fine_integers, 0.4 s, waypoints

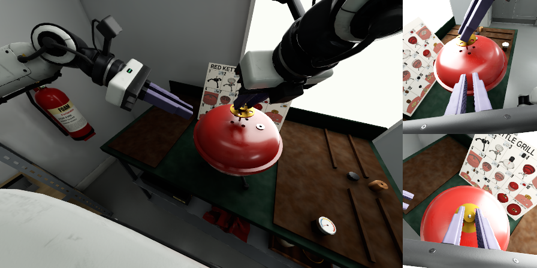R 468 23 304, 53 30 -80, 49 -87 0, 24. L 410 161 286, 31 -76 -57, -93 -37 0, 13. Base. Camera 146 27 501, 66 23 -72, 33 -94 0
46802,2281,30421,-27397,-7150,-9229,2353,40991,16071,28590,19927,-13452,10399,1314,0,0,0

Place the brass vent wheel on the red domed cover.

46851,2179,27492,-27392,-7159,-9234,1160,40997,16073,28587,19928,-13451,10398,1314,1,1,3
